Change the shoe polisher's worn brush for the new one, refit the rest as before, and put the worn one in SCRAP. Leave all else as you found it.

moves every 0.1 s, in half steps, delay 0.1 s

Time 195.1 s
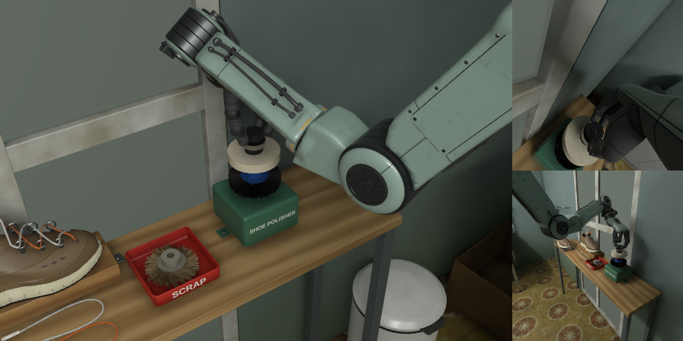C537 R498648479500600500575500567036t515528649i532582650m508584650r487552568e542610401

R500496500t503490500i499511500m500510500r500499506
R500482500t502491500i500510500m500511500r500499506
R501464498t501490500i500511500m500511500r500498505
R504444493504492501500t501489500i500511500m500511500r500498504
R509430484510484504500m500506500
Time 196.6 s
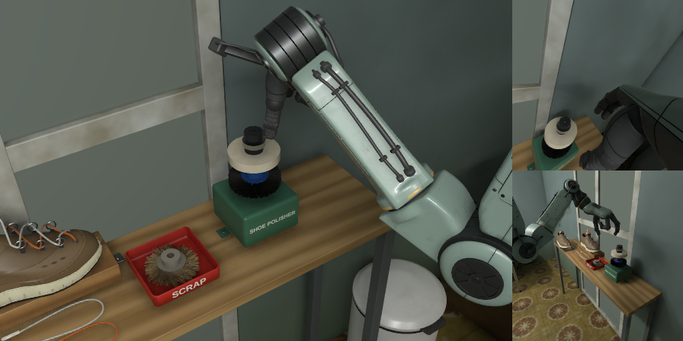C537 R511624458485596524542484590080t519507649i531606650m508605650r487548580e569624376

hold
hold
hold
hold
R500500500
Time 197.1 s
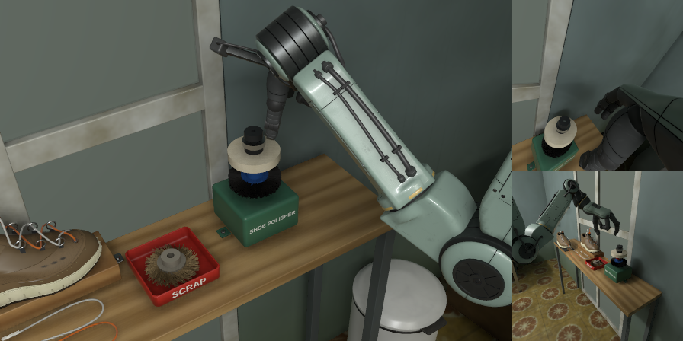C537 R511624458485596523541485590080t519507649i531606650m508605650r487548580e569624376

hold
hold
hold
hold
hold
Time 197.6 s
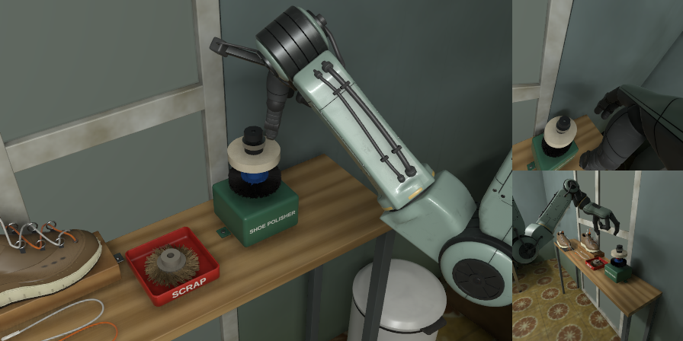C537 R511624458485596523541485590080t519507649i531606650m508605650r487548580e569624376

hold
hold
hold
hold
hold
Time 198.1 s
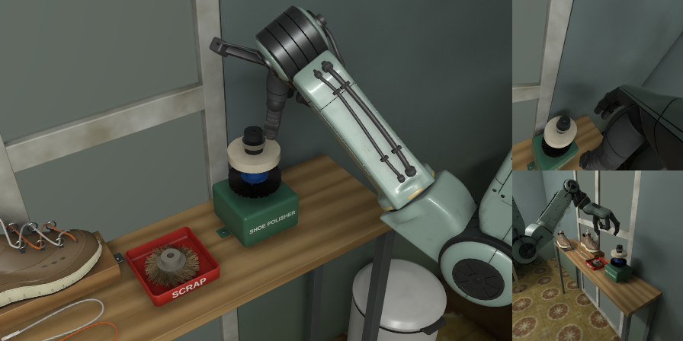C537 R511624458485596523541485590080t519507649i531606650m508605650r487548580e569624376

done
